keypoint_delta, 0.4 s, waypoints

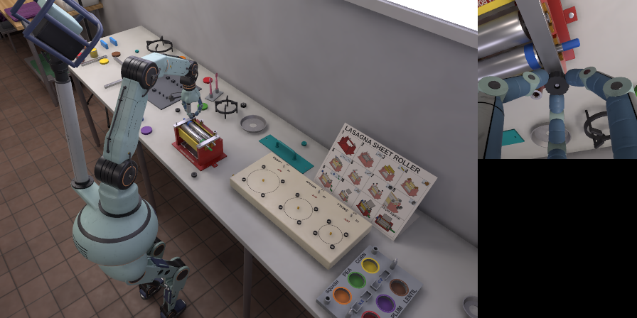R -227 1099 1471, 0 100 0, 14 0 99, 22, tips 0 -20 146, 16 9 146, -16 8 146. Base. Camera 1250, 0 69 72, 100 0 0

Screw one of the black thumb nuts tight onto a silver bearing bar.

R499500500483500528519500473t500506498i493496497m508496496 B500500500
